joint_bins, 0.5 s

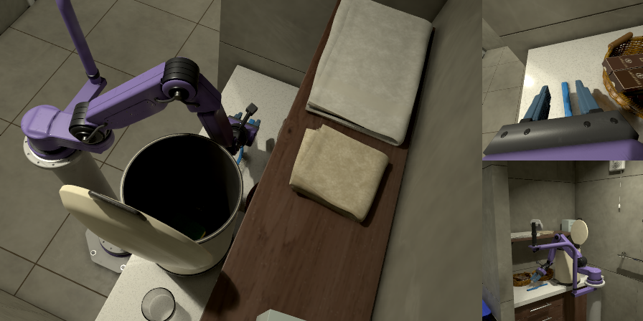R joints -12 -8 45 118 97 50 22, 440 315 91, 0 81 -59, 100 -1 0, 50. Camera 580 -294 1039, -10 44 -89, 92 38 9

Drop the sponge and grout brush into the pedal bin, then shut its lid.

124 129 147 121 141 129 113 135
